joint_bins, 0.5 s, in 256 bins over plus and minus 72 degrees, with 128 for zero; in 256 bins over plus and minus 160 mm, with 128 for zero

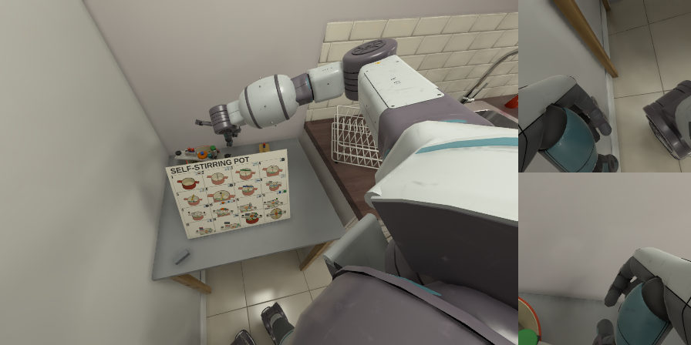R joints 95 51 -111 103 40 -80 118, 719 -336 957, 11 -3 -99, 64 -77 9, 10, tips 24 36 133, 26 80 135, 8 54 93. L joints -38 18 -9 113 2 -55 19, 77 222 560, -45 -1 -89, -89 0 45, 30, tips 21 -33 153, 30 -83 154, 6 -83 155. Torso joints 560. Base. Head -36 51. Camera 101 -45 1534, 51 -37 -78, -59 -81 0

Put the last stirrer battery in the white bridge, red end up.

124 142 127 125 127 133 135 23 128 128 128 128 128 128 128 128 128 128 128 128 128 128 128 128 64 128 128 128 128 128 128 128 128 128 128 128 128 128 128 128
